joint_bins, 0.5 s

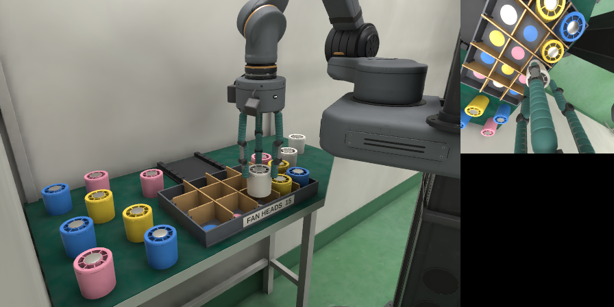R joints 48 -117 29 121 -9 35 92, 277 175 111, 0 -1 -100, -52 -86 1, 56. Torso joints 780. Base. Camera 10 747 389, 48 -80 -36, -86 -51 -1

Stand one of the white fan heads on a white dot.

133 125 155 128 137 97 135 100 128 128 128 128
